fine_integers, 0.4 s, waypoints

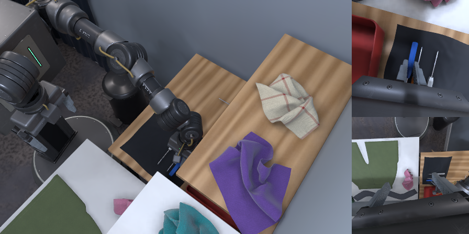R 438 -128 1208, 0 0 -100, 0 100 0, 110. L 691 38 822, -6 -31 -95, -98 19 0, 15. Base. Camera 858 -269 1842, -23 41 -88, 90 44 -3
43822,-12768,120762,49,31399,37,11000,69075,3809,82180,18307,-22248,2924,1506,0,0,0

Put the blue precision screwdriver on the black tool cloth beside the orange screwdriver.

43791,-12769,120773,48,31394,36,11000,69137,3795,81994,18251,-22293,2914,1221,-6,0,1
